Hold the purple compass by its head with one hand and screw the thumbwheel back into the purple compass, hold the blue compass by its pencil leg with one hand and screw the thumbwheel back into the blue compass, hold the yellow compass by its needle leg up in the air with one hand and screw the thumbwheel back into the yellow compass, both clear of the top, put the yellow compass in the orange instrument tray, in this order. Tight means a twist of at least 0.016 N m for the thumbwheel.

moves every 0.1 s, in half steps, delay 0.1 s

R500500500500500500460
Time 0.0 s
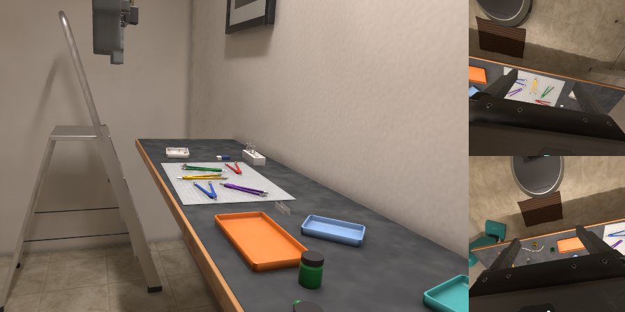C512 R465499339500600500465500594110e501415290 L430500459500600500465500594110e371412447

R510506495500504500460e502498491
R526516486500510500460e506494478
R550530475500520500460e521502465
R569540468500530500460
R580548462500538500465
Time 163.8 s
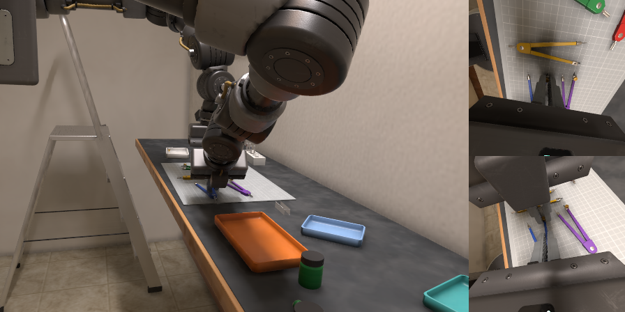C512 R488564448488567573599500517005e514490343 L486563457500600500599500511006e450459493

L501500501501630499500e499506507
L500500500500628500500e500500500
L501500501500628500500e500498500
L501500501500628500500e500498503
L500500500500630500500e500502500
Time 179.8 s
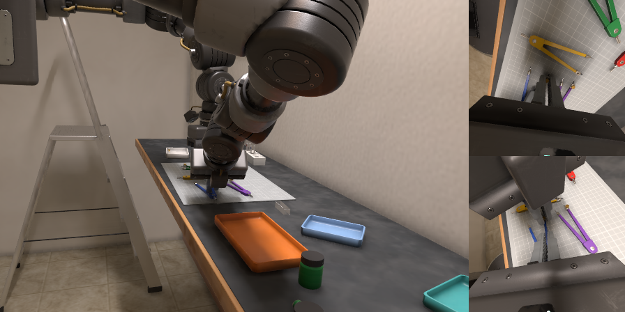C512 R488564448487567573599500517005e514491342 L486564457500600500590500543006e450462495

L501500501501630501500e502490491
L500500500501630499500e501498493
L500500500501628499500e500500500
L500500500500628500500e500502500
L501500501500630500500e500498500
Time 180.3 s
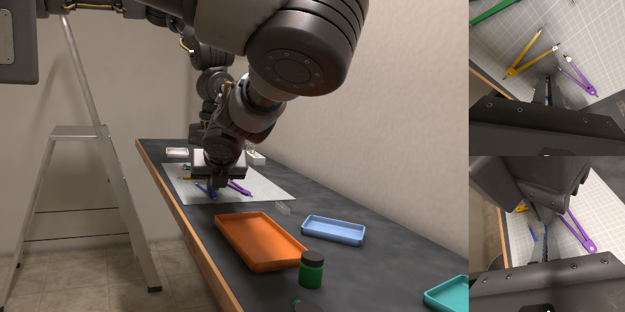C512 R488564448488567573599500517005e514490342 L486564457500600500578500438006e450459493

L501500501500630500500e500498500
R497500500 L500500500500630500500e500500500
L500500500500622500500e499506507
L500500500500580500500
L500500500499534499500
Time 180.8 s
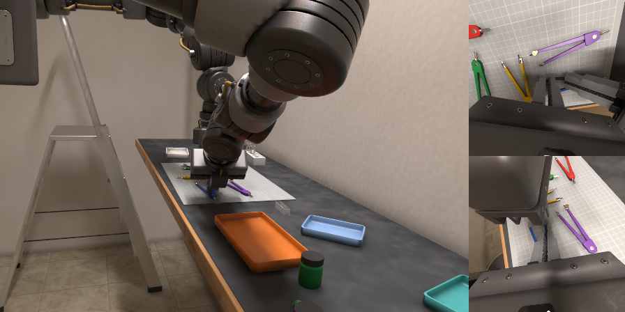C512 R488564448488567573599500517005e514491342 L486564457500600500483500402006e450459493

hold
L500500500500500500500
hold
hold
L500500500500500500510
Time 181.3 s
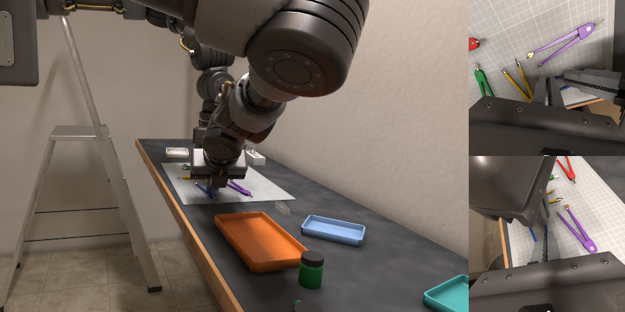C512 R488564448488567573599500517005e514491342 L486564457500600500476500403006e450460493

L500500500500500500507
hold
L500500500
L500500500500474500500
L500500500499426499500
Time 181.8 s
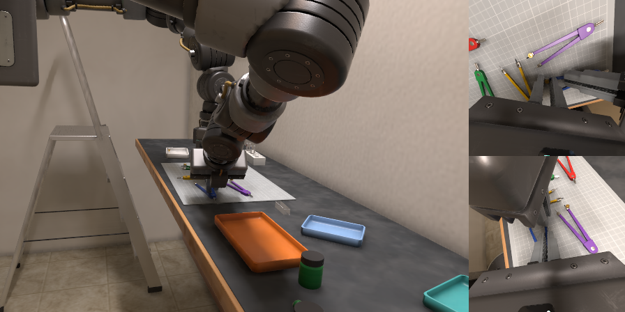C512 R487564448487567573598500517005e514491342 L486564457500600500477500403013e450460493

L500500500499388499500
L500500500500372500500
L500502500500370500500
L500502500500370500500
L500500500500370500500e497522506
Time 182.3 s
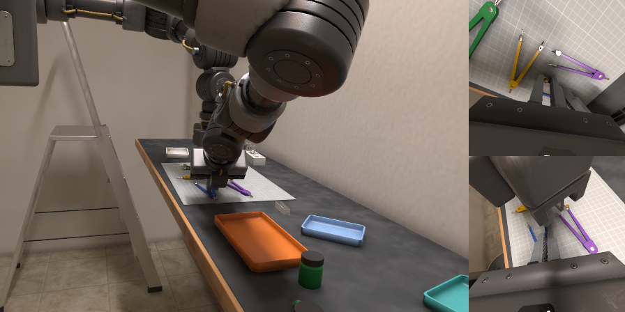C512 R487564448487567573598500517005e514491342 L486564457500600500568499427013e449467497

L499500501500372500500e499504501
L500500500500372500500e504496496
L499500499500372500500e503504497
L499498499500370500500e501504499
L500498500500370500500e500494497
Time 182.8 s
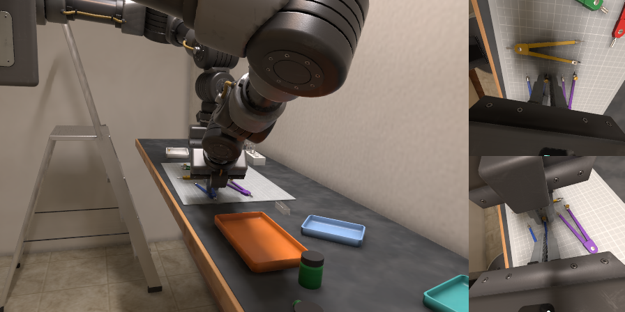C512 R487564448487567573598500517005e514491342 L486564457501600500596499529013e449470498

L499500501500372500500e503502497
L500500500500370500500e501504499
L500500500497370500500e499504504
L501498501499370499500e501502501
L499500501500398500500
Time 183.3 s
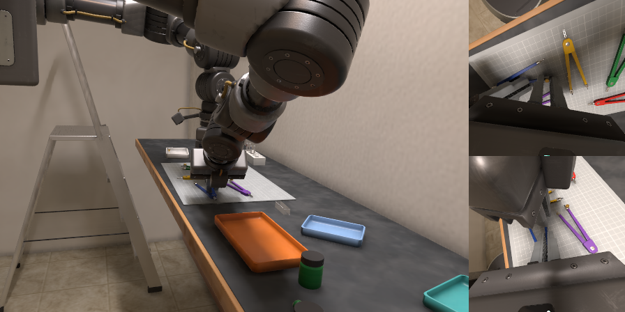C512 R488564448487567573598500517005e514491342 L486564457500600500515500599013e448471498

L497502500500446500500
hold
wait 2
L499500499500500500486
hold
hold
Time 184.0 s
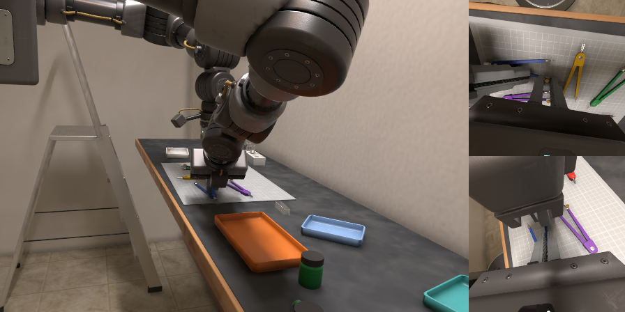C512 R487564448487567573598500517005e514491342 L486564458500600500480500598013e448472499

hold
hold
hold
L500500500500528500500
L500500500500574500500e507478493
L500500500500612500500
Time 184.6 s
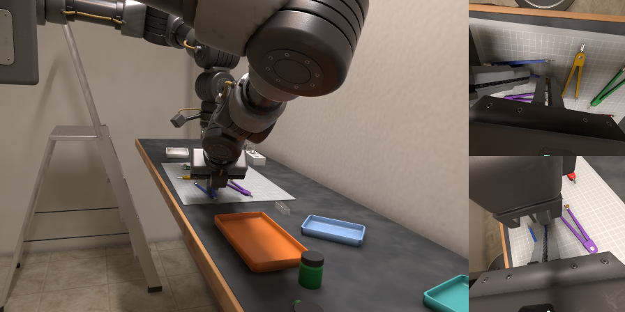C512 R487564448487567573598500517005e514491342 L486564457500600500485500599006e448472499

L500500500500628500500
L501500501501630501500e508464483
L501500501501628501500
L501500501501628499500
L500500500500628500500
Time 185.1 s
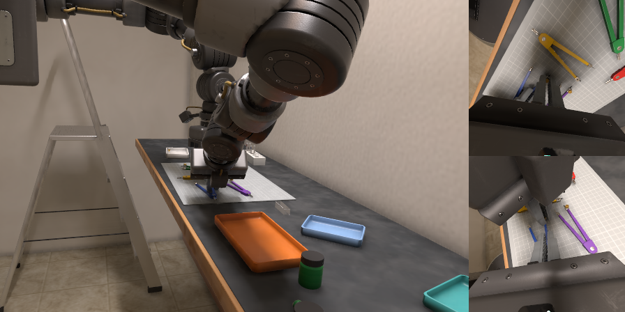C512 R488564448488567573599500517005e514491342 L486564457500600500579500562006e450463495

L499500501500630500500e502478489
L501500501500630500500e501490496
L501500501501628499500e500498503
L501500501501630499500e500502503
L500500500500628500500e500500503
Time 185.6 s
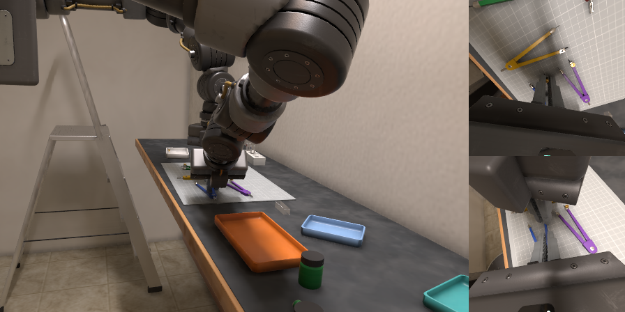C512 R488564448488567573599500517005e514491342 L486564457500600500590500456006e450459493

L500500500500630500500e500498500
L500500500500630500500e500502500
L500500500500630500500e500498503
L500500500500602500500
L500500500499556499500
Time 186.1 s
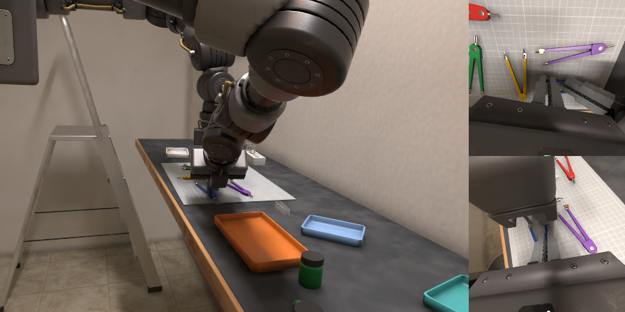C512 R488564448488567573599500517005e514491342 L486564457500600500500500400006e450459493

hold
hold
hold
L501500501500500500510
L503500500501500499507
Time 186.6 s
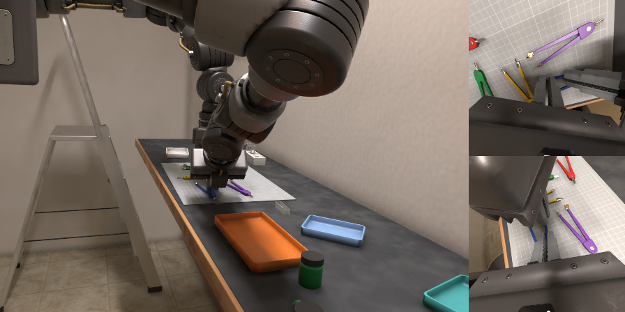C512 R488564448488567573599500517005e514491342 L486564457500600500476500403006e450458493

hold
L500500500500500500500
L497500500500474500500
L499500501500426500500
L499500501500388500500
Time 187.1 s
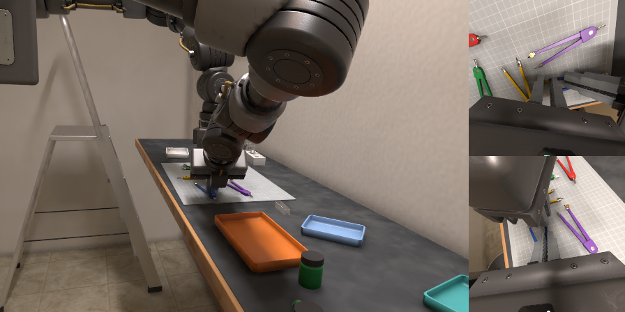C512 R487564448487567573598500517005e514491342 L486564457500600500488500401013e450459493

L500500500500372500500
L499500499500370500500
L500500500500370500500
L499500499500372500500
L500500500500370500500e499520504
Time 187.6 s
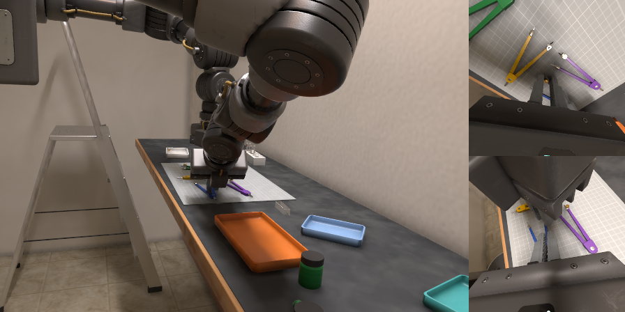C512 R487564448487567573598500517005e514491342 L486564457500600500582500443013e449468497

L500500500500370500500e501502499
L500500500500370500500e501500499
L500500500500370500500e501500499
L499502501500370500500e500500500
L499498501500372500500e500496500
